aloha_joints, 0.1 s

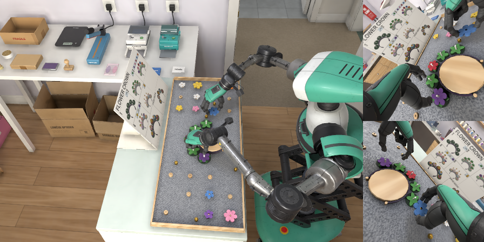R joints 83 53 -56 121 64 -84 41, 512 -127 81, -1 0 -100, 94 34 -1, 39, tips 15 19 124, 23 73 125, 6 74 125, -10 42 57, -22 41 51. L joints 118 47 -99 103 89 -55 21, 569 89 78, 0 -1 -100, -79 61 0, 53, tips 15 -13 124, 24 -81 125, 7 -80 125, -10 -40 66, -21 -39 59. Torso joints 178. Base. Camera 515 883 1190, 10 -64 -76, -99 -9 -5
[2.056, 0.827, -1.723, 1.794, 1.550, -0.962, 0.362, 0.55, 0.015, -0.013, 0.124, 0.024, -0.081, 0.125, 0.007, -0.080, 0.125, -0.010, -0.040, 0.066, -0.021, -0.039, 0.059, 1.443, 0.925, -0.984, 2.106, 1.125, -1.461, 0.716, 0.40, 0.015, 0.019, 0.124, 0.023, 0.073, 0.125, 0.006, 0.074, 0.125, -0.010, 0.042, 0.057, -0.022, 0.041, 0.051, 0.178, 0.000, 0.000, 0.000]

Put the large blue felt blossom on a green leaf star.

[2.092, 0.968, -1.739, 1.937, 1.457, -1.025, 0.538, 0.55, 0.015, -0.012, 0.124, 0.024, -0.081, 0.125, 0.006, -0.080, 0.125, -0.010, -0.040, 0.066, -0.021, -0.039, 0.059, 1.500, 0.734, -1.053, 1.958, 0.975, -1.552, 0.868, 0.25, 0.016, 0.033, 0.122, 0.023, 0.065, 0.124, 0.006, 0.066, 0.123, -0.011, 0.043, 0.056, -0.022, 0.042, 0.050, 0.178, 0.000, 0.000, 0.000]
